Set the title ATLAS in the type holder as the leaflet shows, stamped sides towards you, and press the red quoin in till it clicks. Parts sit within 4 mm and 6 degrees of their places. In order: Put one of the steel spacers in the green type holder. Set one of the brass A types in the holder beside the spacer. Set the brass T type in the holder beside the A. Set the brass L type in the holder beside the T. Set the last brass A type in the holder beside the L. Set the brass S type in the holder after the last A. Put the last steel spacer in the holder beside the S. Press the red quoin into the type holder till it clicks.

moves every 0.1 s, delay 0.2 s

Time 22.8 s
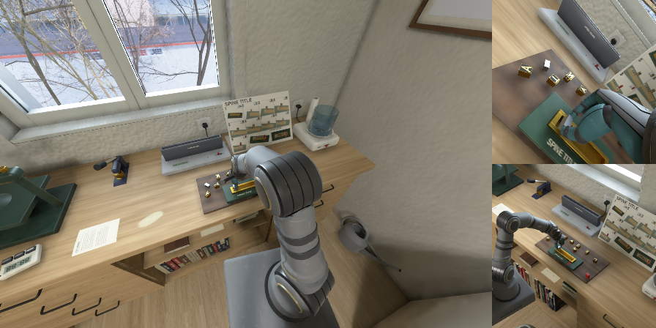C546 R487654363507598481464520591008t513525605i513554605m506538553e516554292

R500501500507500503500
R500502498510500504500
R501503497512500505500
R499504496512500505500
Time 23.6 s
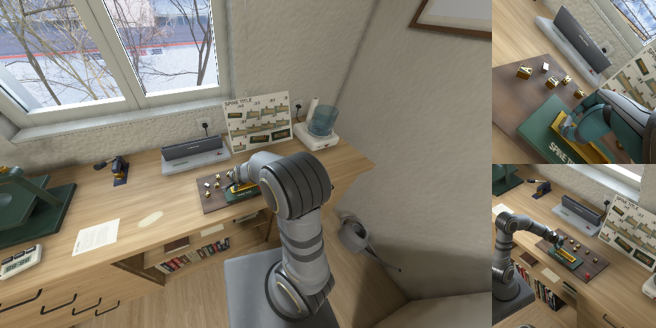C546 R486656363501600499464502593008t513524605i513554605m506538553e518552290

hold
hold
hold
Rt501506499i501495499
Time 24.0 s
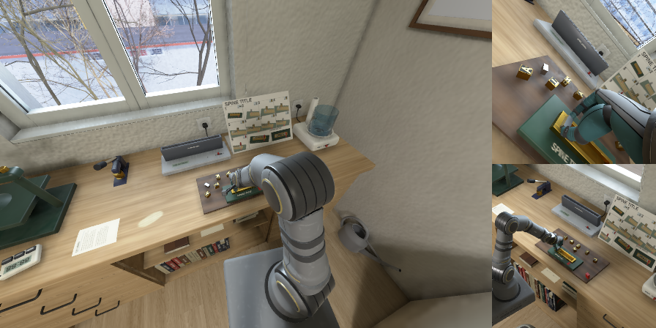C546 R486656362500600500464500593008t513524605i513554605m506538553e519552290

Rt500499500i500499500
R500498501i500501500
R500496501t500498500i500501500
R499487501500501500500t500498500i500502500
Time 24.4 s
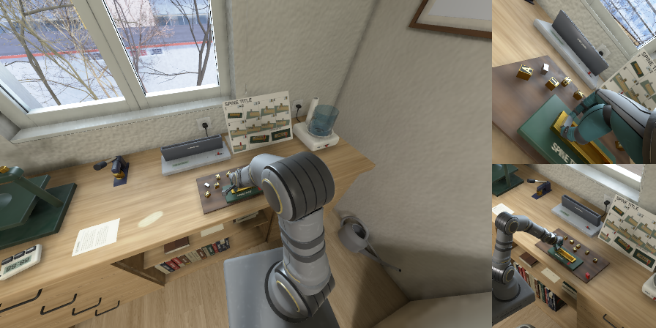C546 R486656362500600500464500593010t513523605i513555606m506538553e519552289

R498479500500503500500t500498500i500503500
R492479498499508500500t500495500i500506500m500499504
R487485497499513500500m500500505
R482491497500516500500m500500506
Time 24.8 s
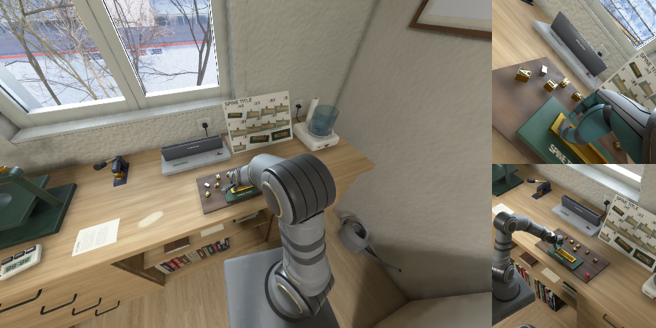C546 R485651362500600500466500594015t512520605i513558606m506537553e517551285

R480493497501518500500m500500505
R478493497501519500500m500500504e458514473
R471495496501526500500m500499503e446525467
R460496495501535500500e434540462
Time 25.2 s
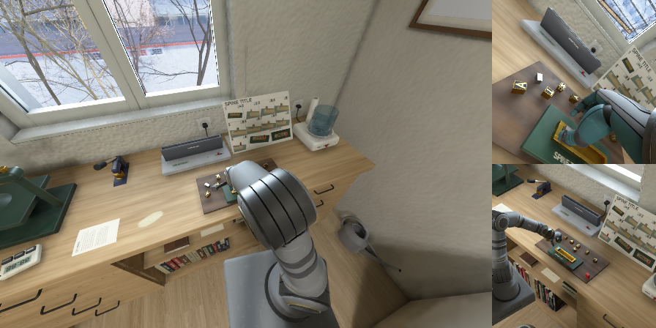C546 R480649361500600499481501598019t512517605i513562606m506537560e505554277

R451498493501543500500
R446500491501547500500m500500501
R452507490501542500500
R463515492501533500500
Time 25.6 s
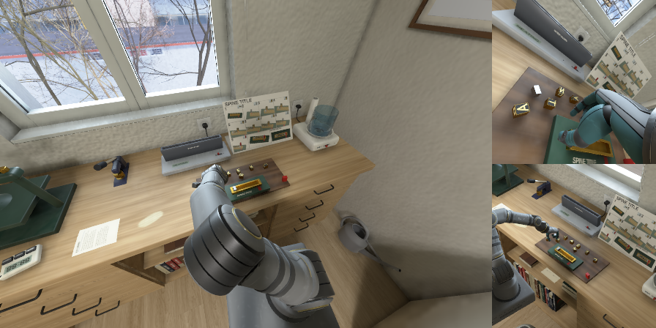C546 R468649359500600499519501598019t512517605i513562606m506536562e484568266

R478520494500520500500
R490518498
R497513500500504500500
hold
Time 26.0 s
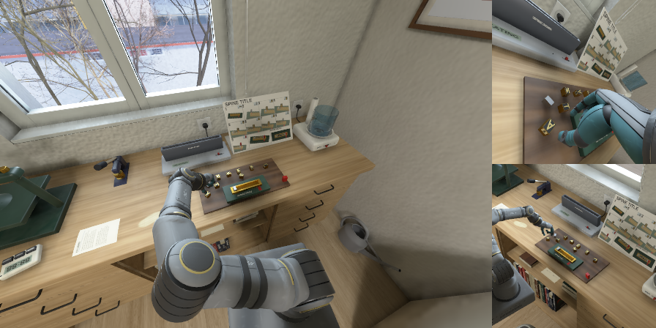C546 R457653357500600500551500586019t512517605i513562606m506536562e475581265

hold
R501500500
hold
hold
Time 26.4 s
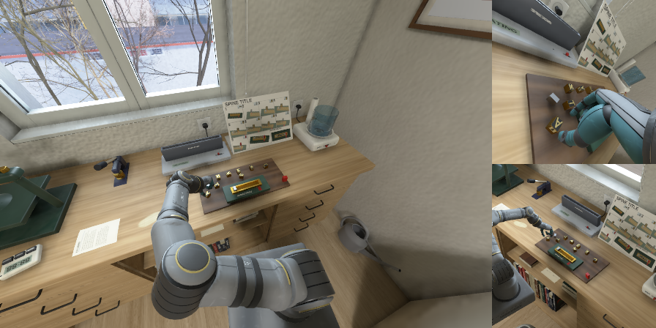C546 R456655357500600500553500585019t512517605i513562606m506536562e474583265

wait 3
R498505502499501500500
R495510503
R495516504
R497518503500501500500
R498516502
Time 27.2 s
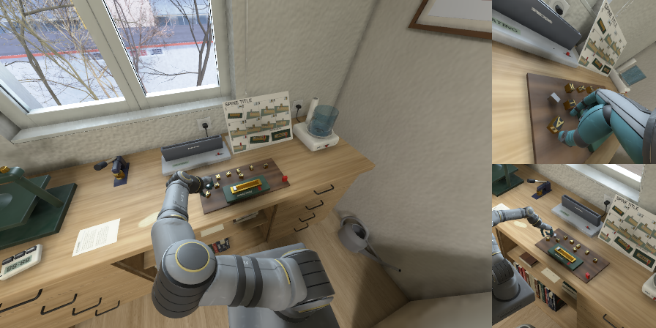C546 R455658357500600500553500585019t512517605i513562606m506536562e473584266

R500511501
hold
R501502501
hold
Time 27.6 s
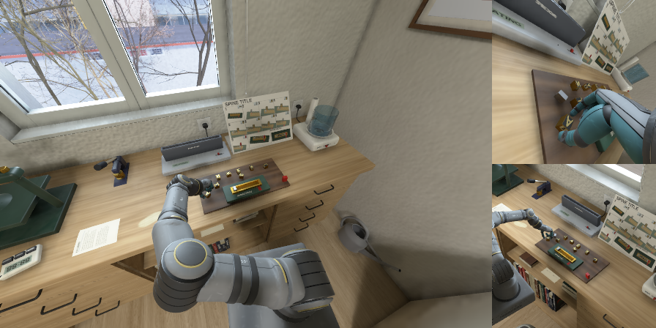C546 R454662358500600500554500584019t512517605i513562606m506536562e472587267

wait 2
Rt501506500i500494500
hold
Rt500506500i500493500
Rt500505500i500493500
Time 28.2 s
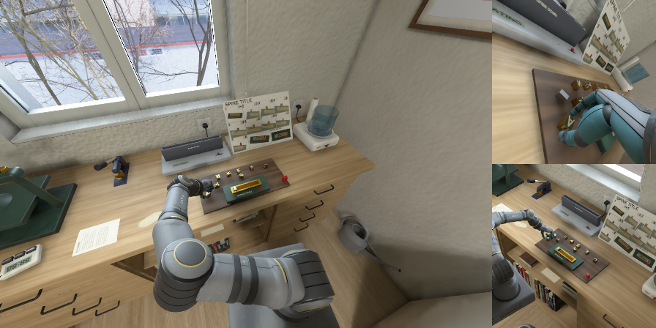C546 R454662358500600500554500584014t513521605i513558606m506536562e472587267

Rt500505500i500493500
Rt500501499i500496499
Rt500505498i501493497m500500499
Rt501510497i502490496m500500497
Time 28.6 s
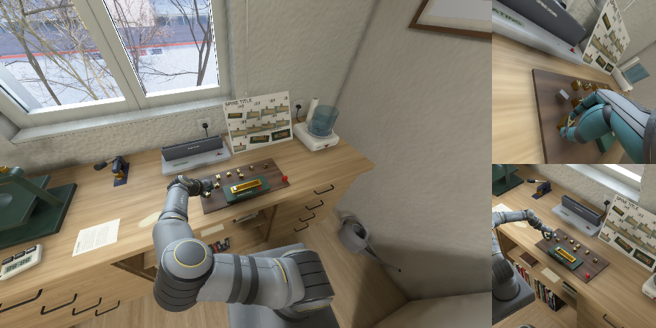C546 R454662358500600500554500584009t513523605i513554606m506536562e472587267

Rt501513496i502489496
Rm500500497
R501496500t501512497i501490497m500500497
R501491500t501511497
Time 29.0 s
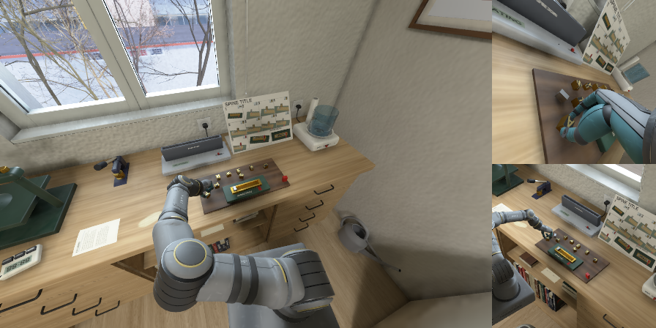C546 R454662358500600500554500584008t513524604i513553605m506537560e472587267

R501480501500499500500m500500497
R502467501
R512460504498491501500
R530463507496479502500m500500498
